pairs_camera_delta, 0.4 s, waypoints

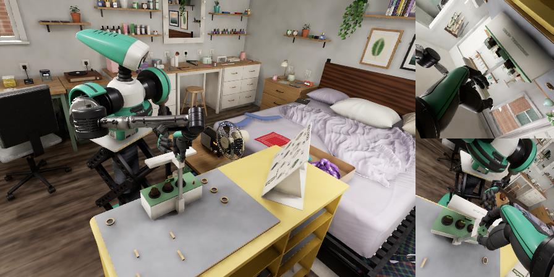R -104 67 894, -6 87 49, -41 -47 78, 20, tips 15 27 125, 24 62 126, 7 63 125, -10 40 66, -22 40 59. L -140 56 1102, 86 29 -42, 51 -39 77, 30, tips 15 -24 124, 23 -70 125, 6 -70 126, -10 -40 66, -21 -39 60. Base. Camera 1583, 6 -88 -48

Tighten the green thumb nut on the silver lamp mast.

R: position x=+0 y=+1 z=-3 rotation rx=-1.3 ry=+22.1 rz=+12.3 grip=-17 thumb thumb_x=+1 thumb_y=+12 thumb_z=-3 index index_x=-1 index_y=-4 index_z=-2 middle middle_x=-1 middle_y=-5 middle_z=-2 ring ring_x=+0 ring_y=+0 ring_z=-5 little little_x=+1 little_y=+0 little_z=-3 | L: position x=+0 y=+0 z=+0 rotation rx=-0.2 ry=-0.3 rz=-0.9 grip=-1 thumb thumb_x=+0 thumb_y=+0 thumb_z=+0 index index_x=+0 index_y=+0 index_z=+0 middle middle_x=+0 middle_y=+0 middle_z=+0 ring ring_x=+0 ring_y=+0 ring_z=-1 little little_x=+0 little_y=+0 little_z=-1 | base forward=+0 left=+0 turn_left=+0.0
